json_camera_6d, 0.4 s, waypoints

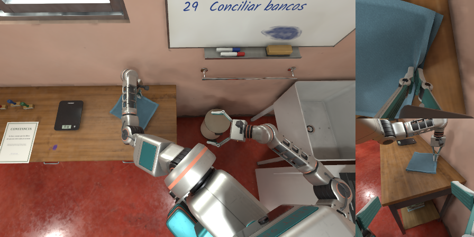R 169 47 899, -85 -8 53, 18 -97 15, 144. L -272 -163 1217, 1 28 96, 47 -85 25, 4. Camera 1942, 0 -31 -95
{"right": {"position": [0.169, 0.047, 0.899], "rotation": [-0.500, -0.219, -0.838, 0.178, -0.973, 0.148], "gripper": 0.144}, "left": {"position": [-0.272, -0.163, 1.217], "rotation": [-0.885, -0.445, 0.137, 0.466, -0.849, 0.249], "gripper": 0.004}}

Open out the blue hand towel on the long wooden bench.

{"right": {"position": [0.169, 0.048, 0.899], "rotation": [-0.500, -0.219, -0.838, 0.179, -0.973, 0.148], "gripper": 0.144}, "left": {"position": [-0.298, -0.124, 1.182], "rotation": [-0.881, -0.450, 0.145, 0.407, -0.878, -0.250], "gripper": 0.000}}
